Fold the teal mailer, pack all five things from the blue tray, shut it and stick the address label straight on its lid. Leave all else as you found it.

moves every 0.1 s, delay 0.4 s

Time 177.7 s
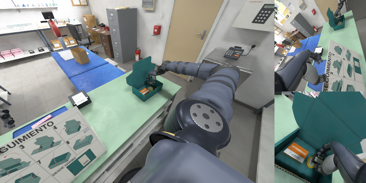C543 R525631412501600500434500575029t514524624i523567625m506568625r490543556l478542551e586557334 L394569277500600500483500401042t515482624i524425625m507425625r490459566l479461560e374541178 E450544

hold
Rt503520495
hold
hold
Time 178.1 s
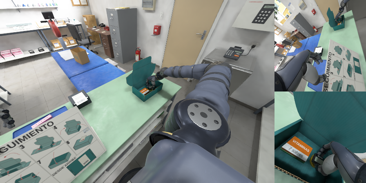C543 R525643413501600500434500575029t514524624i523567625m506568625r490543556l478542551e582557338 L394569277500600500483500401042t515482624i524425625m507425625r490459566l479461560e374541178 E450544

hold
hold
R501500499
hold
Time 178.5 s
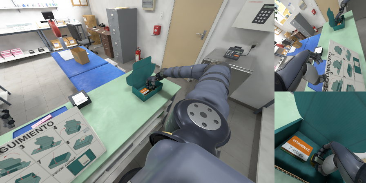C543 R525643413501600500434500575029t515524624i523568625m506568625r490543556l478542551e581557338 L394569277500600500483500401042t515482624i524425625m507425625r490459566l479461560e374541178 E450544

R500500500
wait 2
Rt501510498i500494499m500495499
Rt499500500i500499500m500499500
Rt500499500i500502500m500501500
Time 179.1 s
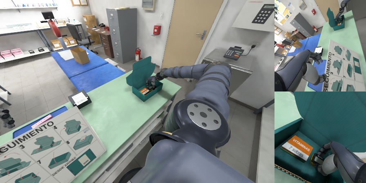C543 R525643413501600500434500575029t515524624i523568625m506568625r490543556l478542551e581557338 L394569277500600500483500401042t515482624i524425625m507425625r490459566l479461560e374541178 E450544

Rt500498500i499503500m500503500
Rt500497500i500504500m500504500
Rt500493500i500508500m500508500r500499502l500499501
Ri500508500m500507500r500497503l501497503
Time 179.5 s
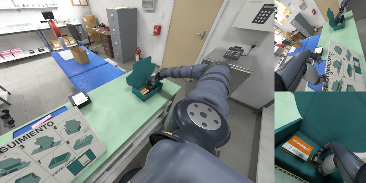C543 R525644413501600500434500575030t515523624i524568625m507568625r490543556l478542551e581557338 L394569277500600500483500401042t515482624i524425625m507425625r490459566l479461560e374541178 E450544

Rm500505500r500499505l500498504
Ri500502500r500499504l500500505
Rl501499505
Rr500500502l501499504
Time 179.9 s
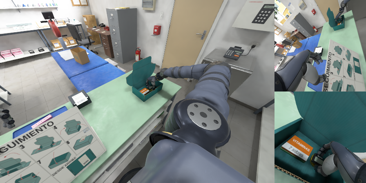C543 R525644413501600500434500575039t515519624i523573625m507574625r490543556l478542551e581557338 L394569277500600500483500401042t515482624i524425625m507425625r490459566l479461560e374541178 E450544

R500498500r500500502
R500495500r500500502
R500490499r500500502l500500501
R501481499r500500502
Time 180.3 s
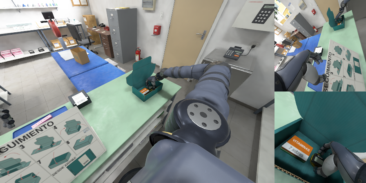C543 R525644413501600500434500575049t515515624i523579625m507578625r490541561l478540557e581557338 L394569277500600500483500401042t515482624i524425625m507425625r490459566l479461560e374541178 E450544

R501469499r500500502
R498460494500499500500
R495455486500498499500e516506482
R489460474499495499500e514506485
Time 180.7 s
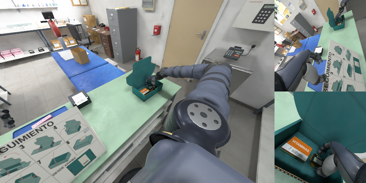C543 R525641413501600500434500575049t515515624i523579625m507578625r490541564l479539559e582557337 L394569277500600500483500401042t515482624i524425625m507425625r490459566l479461560e374541178 E450544

R479472462498492499500e511503487
R472481455498490499500
R469483453498489499500
R470485454498490499500
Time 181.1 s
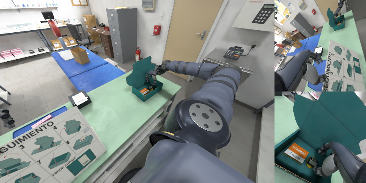C543 R524625410501600501433500574049t515515624i523579625m507578625r490541566l479539560e588558331 L394569277500600500483500401042t515482624i524425625m507425625r490459566l479461560e374541178 E450544

R473485457498491499500
R477487462498492499500
R481490471498493500500e498503502
R488494482498495500500
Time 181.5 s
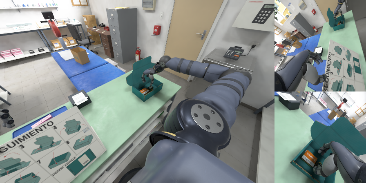C543 R513614392503600499423503564049t515515624i523579625m507578625r490541566l479539560e592558327 L394569277500600500483500401042t515482624i524425625m507425625r490459566l479461560e374541178 E450544

R495498492
hold
hold
hold
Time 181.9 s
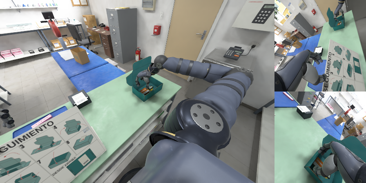C543 R503609375504600498416505554049t515515624i523579625m507578625r490541566l479539560e593558327 L394569277500600500483500401042t515482624i524425625m507425625r490459566l479461560e374541178 E450544

B500500502
B500500510
B500500522
R498499499 L499500499 B500500535
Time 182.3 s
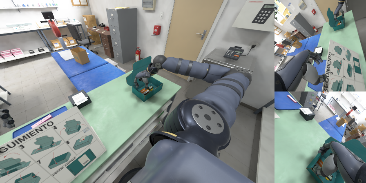C543 R502608373504600497415505553049t515515624i523579625m507578625r490541566l479539560e592559327 L394569277500600500483500401042t515482624i524425625m507425625r490459566l479461560e374541178 E450544

R498499499 B500500545
L499500498 B500500554
R499500500 B500500561
L500500499 B500500568
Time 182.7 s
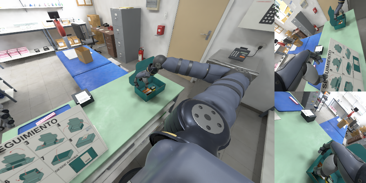C543 R502608373504600497415505553049t515515624i523579625m507578625r490541566l479539560e593559325 L394569277500600500483500401042t515482624i524425625m507425625r490459566l479461560e373541180 E450544

B500500572
B500500575
R499499499 B500500577
B500500577
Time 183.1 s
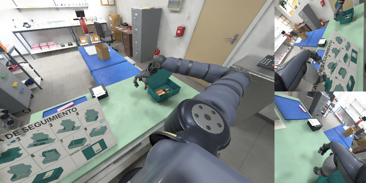C543 R501608373504600497415505553049t515515624i523579625m507578625r490541566l479539560e595558325 L394569277500600500483500401042t515482624i524425625m507425625r490459566l479461560e373541181 E450544

B500500575
B500500570
R501500500 B500500564
B500500557
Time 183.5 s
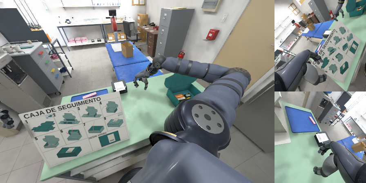C543 R501608373504600497415505553049t515515624i523579625m507578625r490541566l479539560e595558325 L394569277500600500483500401042t515482624i524425625m507425625r490459566l479461560e373541182 E450544

B500500549
R501500500 B500500539
B500500527
R502500500 L501499501 B500500516
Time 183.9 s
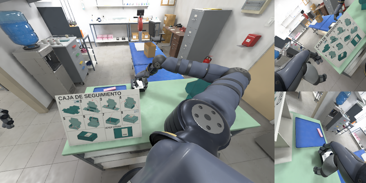C543 R501608373505600497415506553049t515515624i523579625m507578625r490541566l479539560e594558326 L394569277500600500483500401042t515482624i524425625m507425625r490459566l479461560e374541181 E450544

hold
hold
R501500500 L501500501
hold
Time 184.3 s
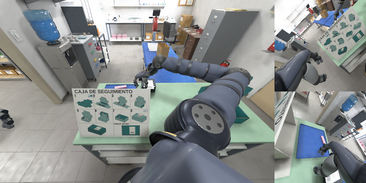C543 R502608373505600497415506553049t515515624i523579625m507578625r490541566l479539560e593558327 L394569277500600500483500401042t515482624i524425625m507425625r490459566l479461560e374541179 E450544

hold
R490504511500506501500
R479509523500512501500
R470513533500516501500
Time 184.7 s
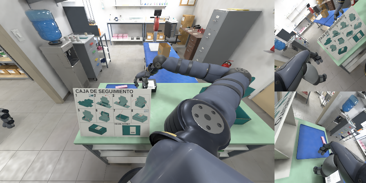C543 R502608373504600497415505553049t515515624i523579625m507578625r490541566l479539560e592558327 L394569277500600500483500401042t515482624i524425625m507425625r490459566l479461560e374541178 E450544

R466515539501520502500
R463515541501521502500
R463516541501521502500
R463516541501522503500
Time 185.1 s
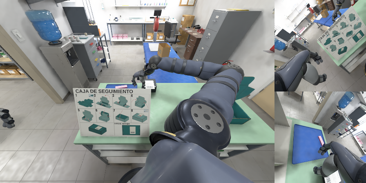C543 R496611380503600496422505563049t515515624i523579625m507578625r490541566l479539560e588557332 L394569277500600500483500401042t515482624i524425625m507425625r490459566l479461560e374541178 E450544

R463515541501522503500e448498527
R462515541501522502500e443499524
R463517540502521502500e441502518
R469526530502516501500
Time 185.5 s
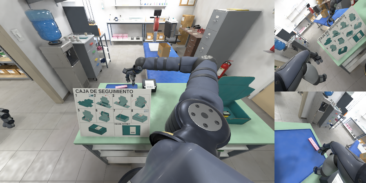C543 R480618398499600496445503584049t515515624i523579625m507578625r490541566l479539560e570555347 L394569277500600500483500401042t515482624i524425625m507425625r490459566l479461560e374541178 E450544

R476533519501510501500
R485532509501505501500
R492526503
R497515501
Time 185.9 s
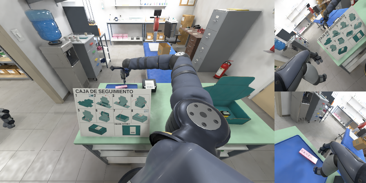C543 R464626415495600498474501596049t515515624i523579625m507578625r490541566l479539560e546555356 L394569277500600500483500401042t515482624i524425625m507425625r490459566l479461560e374541178 E450544

hold
hold
hold
R500500500
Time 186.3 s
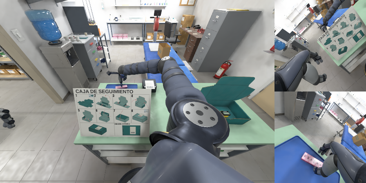C543 R458638418494600498480500598049t515515624i523579625m507578625r490541566l479539560e533561358 L394569277500600500483500401042t515482624i524425625m507425625r490459566l479461560e374541178 E450544

hold
R499500500
hold
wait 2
R500508498500501500500t500505500i500495500m500495500
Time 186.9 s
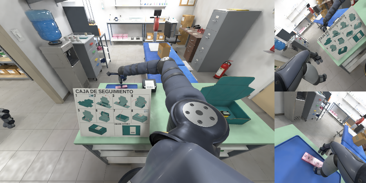C543 R457639419494600499480500598049t515515624i523579625m507578625r490541566l479539560e532562358 L394569277500600500483500401042t515482624i524425625m507425625r490459566l479461560e374541178 E450544

R499515497
R499516497t500505500i500495500m500495500
R500513499t500505500i500495500m500495500
R501510500t500504500i500495500m500495500
R500506500t500504500i500495500m500495500
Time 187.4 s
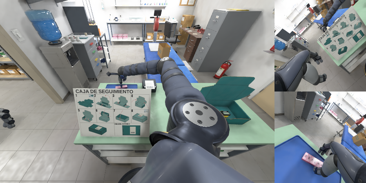C543 R457640418494600499480500598047t515515624i523577625m507577625r490541566l479539560e531562358 L394569277500600500483500401042t515482624i524425625m507425625r490459566l479461560e374541178 E450544

Rt500505500i500495500m500495500
R500501500t500505500i500495500m500495500
Rt500500499i500494500m500498500
Rt500505499i500498499m500498499
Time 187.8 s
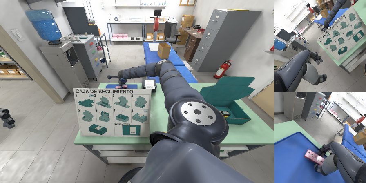C543 R457646418494600499481500598033t515522625i523570625m507570625r490541566l479539560e530565358 L394569277500600500483500401042t515482624i524425625m507425625r490459566l479461560e374541178 E450544

Rt501514497i499495498m499495498r500500498l500501498
R500499500t502522494i499493497m499492496r500500497l501500497
R501489500t502521494i499491498m499491497l501501497e503492501
R501476500t502521494i499490497r500500497l501501497e508487501
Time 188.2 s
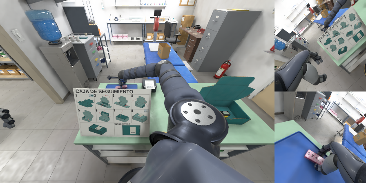C543 R457647418494600499481500598027t515523625i524566626m507566626r490541566l479539560e529565358 L394569277500600500483500401042t515482624i524425625m507425625r490459566l479461560e374541178 E450544

R505463499t502520494r500500497e514482501
R511457497500499499500i499489497m500490496l500500498
R520458487500493499500r500500497l500500498
R527465476499487499500
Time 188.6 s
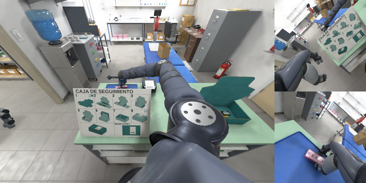C543 R457645418494600499481500598025t515526624i523566625m506566625r490541563l479539557e530564358 L394569277500600500483500401042t515482624i524425625m507425625r490459566l479461560e374541178 E450544

R532474468499482498500r500501497l500501498
R535481463499479498500
R535484461499479498500
R535484460499479498500r499501499l500501499
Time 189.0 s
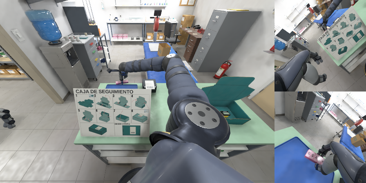C543 R462628415495600499476500597025t515526624i524566625m506566625r490541560l479540554e541557358 L394569277500600500483500401042t515482624i524425625m507425625r490459566l479461560e375541178 E450544

R535484460499478498500
R535484461499478498500
R532485464499480498500e537507469
R529487467499482498500e530510471
